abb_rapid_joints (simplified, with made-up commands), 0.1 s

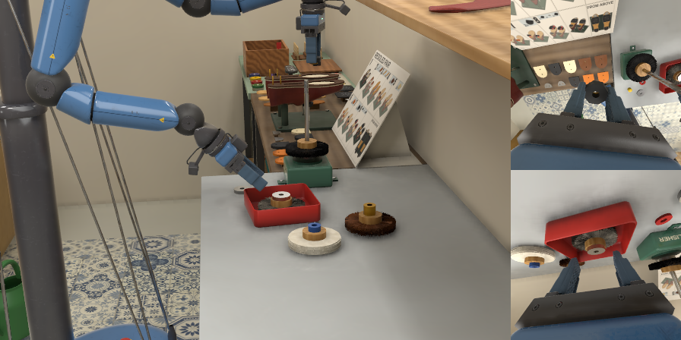R joints 10 -27 105 0 -33 0, 407 -272 93, 70 -12 -71, 17 99 0, 62. L joints -13 49 56 0 -106 160, 679 77 308, 0 0 -100, -54 -84 0, 38. Torso joints 826. Base. Camera -56 -1913 682, 25 91 -32, 96 -28 -4
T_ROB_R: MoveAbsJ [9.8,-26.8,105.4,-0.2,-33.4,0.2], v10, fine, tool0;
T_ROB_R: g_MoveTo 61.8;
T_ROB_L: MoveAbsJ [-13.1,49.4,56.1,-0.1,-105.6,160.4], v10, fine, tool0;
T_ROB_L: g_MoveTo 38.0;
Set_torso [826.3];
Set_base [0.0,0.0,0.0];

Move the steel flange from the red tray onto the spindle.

T_ROB_R: MoveAbsJ [9.9,-26.1,104.6,-0.1,-33.3,0.1], v40, fine, tool0;
T_ROB_L: g_MoveTo 28.5;
Set_base [0.0,0.1,0.0];
